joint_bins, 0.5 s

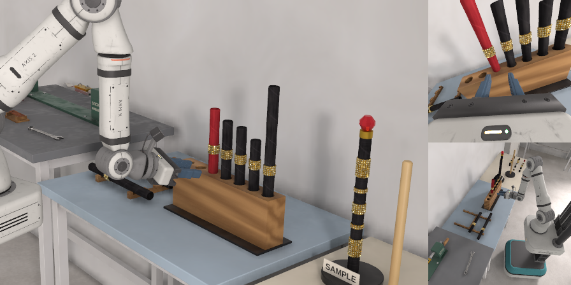R joints 58 39 141 -36 -76 13, 425 -350 156, 90 -37 -25, -42 -88 -22, 37. Torso joints 488. Camera -929 -1235 720, 82 50 -29, 53 -85 3

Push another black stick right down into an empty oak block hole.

91 101 141 168 196 180 87 128
